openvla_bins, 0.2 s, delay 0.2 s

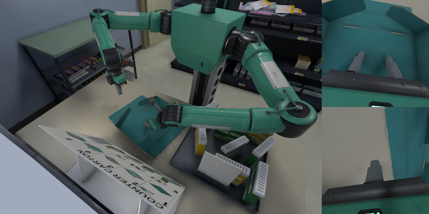R -225 -81 855, 0 71 71, 70 50 -50, 0. L -46 69 773, -46 19 87, 72 -50 49, 53. Base. Camera 617, -1 -70 -71

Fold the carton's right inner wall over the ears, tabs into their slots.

129 143 140 128 128 127 102 128 128 128 128 128 128 126 128 128 128
